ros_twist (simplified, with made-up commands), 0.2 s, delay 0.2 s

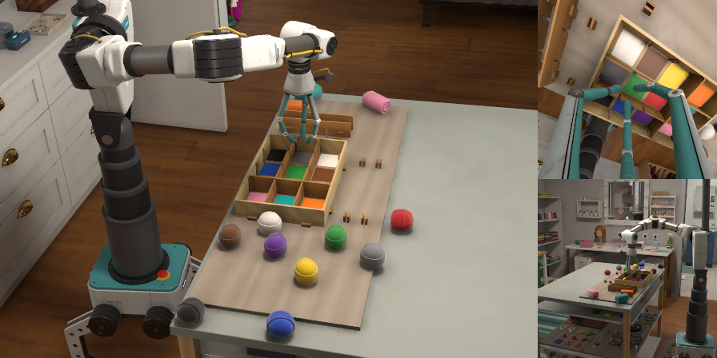R 538 -41 107, 1 -1 -100, -15 -99 1, 25, tips 0 -18 199, 17 10 200, -17 10 199. Base. Camera 669 -1788 1158, -11 82 -56, 99 10 -4

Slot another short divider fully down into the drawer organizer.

twist: {linear: {x: 0.036, y: 0.233, z: -0.004}, angular: {x: 0.00, y: 0.00, z: 0.00}}
gripper: {position: 0.025}
thumb: {thumb_x: 0.000, thumb_y: 0.000, thumb_z: 0.000}
index: {index_x: 0.000, index_y: 0.000, index_z: 0.000}
middle: {middle_x: 0.000, middle_y: 0.000, middle_z: 0.000}
cmd_vel: {linear: {x: 0.000, y: 0.000}, angular: {z: 0.00}}
